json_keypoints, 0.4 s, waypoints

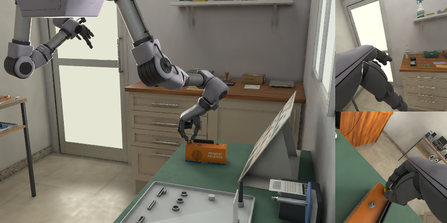R 295 -356 96, 1 1 -100, -50 87 0, 8, tips 15 35 124, 21 58 125, 5 59 125, -11 40 66, -27 38 59. L 438 333 452, 62 -12 -77, -64 -66 -41, 96, tips 15 13 123, 26 -106 124, 5 -107 125, -16 -106 122, -40 -102 103. Base. Camera -820 -1014 550, 80 55 -26, 56 -83 -1
{"right": {"points": [293.9, -357.1, 216.3, 301.9, -368.3, 96.3, 287.9, -343.9, 96.4], "thumb": [14.7, 35.3, 124.0], "index": [21.4, 58.3, 124.9], "middle": [5.0, 58.6, 125.0], "ring": [-11.3, 40.0, 66.1], "little": [-27.0, 37.6, 59.4]}, "left": {"points": [363.4, 347.4, 544.9, 401.3, 294.8, 428.5, 475.0, 370.8, 475.9], "thumb": [15.2, 12.5, 122.8], "index": [26.0, -105.8, 124.3], "middle": [5.0, -106.6, 124.9], "ring": [-16.1, -106.4, 121.7], "little": [-39.7, -102.1, 103.2]}, "base": [0.0, 0.0, 0.000]}

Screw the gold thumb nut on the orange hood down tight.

{"right": {"points": [291.8, -355.4, 209.1, 294.4, -369.4, 89.2, 289.8, -342.2, 89.1], "thumb": [15.7, 37.0, 124.1], "index": [21.4, 58.5, 125.0], "middle": [5.0, 58.8, 124.9], "ring": [-11.3, 40.1, 65.7]}, "left": {"points": [363.2, 347.3, 544.7, 400.9, 294.5, 428.3, 474.8, 370.5, 475.6], "thumb": [14.5, 12.5, 123.0], "index": [26.0, -105.1, 124.2]}}
